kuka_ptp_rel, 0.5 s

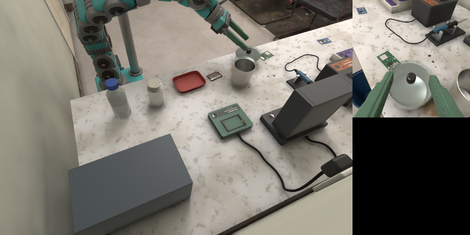R joints -81 0 18 20 -62 16 -150, 433 510 889, 49 65 -58, 80 -60 0, 55. Torso joints 208. Camera 947 27 1334, -54 21 -81, 38 92 -1

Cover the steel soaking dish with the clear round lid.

PTP_REL {A1 -2.59, A2 -1.52, A3 -1.09, A4 -0.53, A5 2.05, A6 2.16, A7 -1.64}
GRIP(79.9)
